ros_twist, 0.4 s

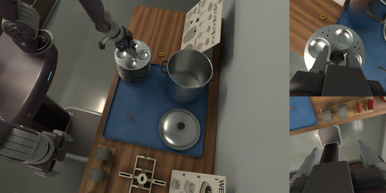R 333 -196 341, 0 0 -100, 0 -100 0, 94. L 417 337 215, 44 18 -88, 38 -92 0, 46. Base. Camera 606 -194 971, -10 37 -92, 97 24 0

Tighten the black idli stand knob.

right_twist: {linear: {x: 0.000, y: 0.000, z: 0.000}, angular: {x: 0.00, y: 0.00, z: 0.00}}
right_gripper: {position: 0.094}
left_twist: {linear: {x: -0.004, y: -0.001, z: -0.004}, angular: {x: -0.26, y: 0.63, z: 0.00}}
left_gripper: {position: 0.046}
cmd_vel: {linear: {x: 0.000, y: 0.000}, angular: {z: 0.000}}
